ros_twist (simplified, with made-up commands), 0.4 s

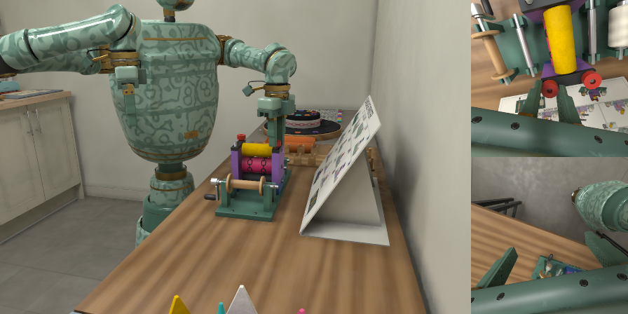R 363 -330 260, 0 0 -100, -90 43 0, 110. L 559 -14 169, 0 0 -100, -8 100 0, 25. Base. Camera 1169 -743 424, -69 65 -30, 69 72 -3

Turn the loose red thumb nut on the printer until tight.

right_twist: {linear: {x: 0.000, y: 0.000, z: 0.000}, angular: {x: 0.00, y: 0.00, z: 0.00}}
right_gripper: {position: 0.110}
left_twist: {linear: {x: -0.002, y: 0.001, z: 0.000}, angular: {x: 0.00, y: 0.00, z: -2.07}}
left_gripper: {position: 0.021}
cmd_vel: {linear: {x: 0.000, y: 0.000}, angular: {z: 0.000}}
